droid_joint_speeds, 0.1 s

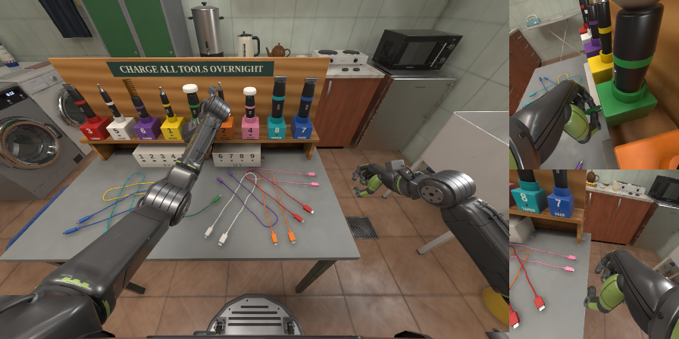R joints -1 57 8 121 57 -64 48, 455 -328 113, 17 43 -88, 96 -27 5, 17, tips 17 25 106, 17 69 107, 6 44 74, -10 40 66, -21 39 59. L joints 61 -1 -23 58 -25 -108 107, 663 227 148, 41 7 -91, 10 -99 -3, 0, tips 17 -36 105, 19 -57 108, 6 -45 62, -10 -43 56, -22 -42 51. Torso joints 385. Base. Head 0 46. Camera 100 -2 555, 70 0 -72, 0 -100 0

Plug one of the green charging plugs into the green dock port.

[0.01, 0.00, -0.01, -0.01, 0.00, 0.00, 0.00, 0.83, 0.000, 0.000, 0.000, 0.000, 0.000, 0.000, 0.000, 0.000, 0.000, 0.000, 0.000, 0.000, 0.000, 0.000, 0.000, 0.09, -0.11, 0.02, -0.32, -0.11, 0.04, 0.30, 1.00, 0.000, 0.000, 0.000, 0.000, 0.000, 0.000, 0.000, 0.000, 0.000, 0.000, 0.000, 0.000, 0.000, 0.000, 0.000, 0.000, 0.000, 0.000, 0.00, 0.00, 0.00]
